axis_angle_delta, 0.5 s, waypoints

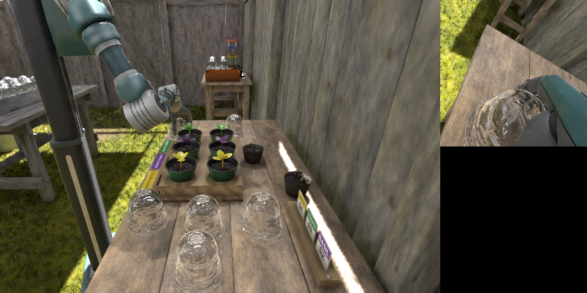R 343 96 48, 0 2 -100, 57 82 1, 86, tips 15 -2 124, 21 98 125, 4 99 125, -13 93 122, -28 94 107. Base. Camera 153 -1007 470, 31 85 -43, 94 -34 -1

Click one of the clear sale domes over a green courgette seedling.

position: 0.0 -0.4 5.6; rotation: 0.34 -0.68 -0.65 0.1; gripper: 7.0; thumb: 0.1 0.4 0.1; index: 0.0 -0.3 0.0; middle: 0.0 -0.2 0.0; ring: 0.0 -0.1 0.0; little: 0.0 0.0 0.1
base: 0.0 0.0 0.0
